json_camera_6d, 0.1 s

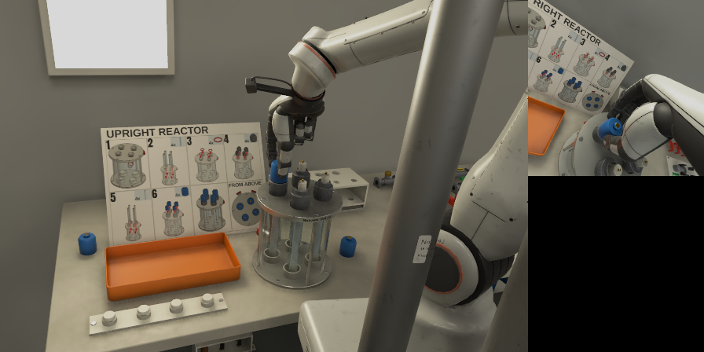R 36 -26 961, -7 90 42, -14 -43 89, 29, tips 21 39 176, 34 90 178, 8 90 177, -14 61 80, -31 59 72. Base. Camera 642, 7 -90 -42
{"arm": {"position": [0.036, -0.026, 0.961], "rotation": [-0.987, -0.001, -0.158, -0.142, -0.430, 0.891], "gripper": 0.029, "thumb": [0.021, 0.039, 0.176], "index": [0.034, 0.090, 0.178], "middle": [0.008, 0.090, 0.177], "ring": [-0.014, 0.061, 0.080], "little": [-0.031, 0.059, 0.072]}, "base": [0.000, 0.000, 0.000]}

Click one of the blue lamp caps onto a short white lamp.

{"arm": {"position": [0.036, -0.019, 0.963], "rotation": [-0.987, -0.002, -0.159, -0.142, -0.429, 0.892], "gripper": 0.014, "thumb": [0.026, 0.080, 0.160], "index": [0.030, 0.070, 0.171], "middle": [0.008, 0.069, 0.168], "ring": [-0.014, 0.061, 0.079], "little": [-0.030, 0.059, 0.073]}, "base": [0.000, 0.000, 0.000]}
